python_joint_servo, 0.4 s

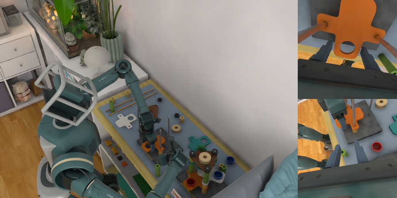R joints 76 43 -77 94 -62 68 -60, 460 -66 175, -17 69 -70, 97 23 0, 34. L joints 106 26 -121 109 -83 63 101, 405 90 81, 0 0 -100, 40 -92 0, 72. Torso joints 322. Base. Camera 250 -1042 1480, 11 73 -68, 98 -18 -3
right.servo_j([1.331, 0.745, -1.347, 1.635, -1.075, 1.194, -1.051])
right.gripper.move(0.034)
left.servo_j([1.842, 0.446, -2.115, 1.897, -1.455, 1.100, 1.770])
left.gripper.move(0.072)
torso.move(0.322)
base.move(0.000, 0.000, 0.000)

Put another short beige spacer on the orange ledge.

left.servo_j([1.853, 0.450, -2.108, 1.903, -1.445, 1.110, 1.767])
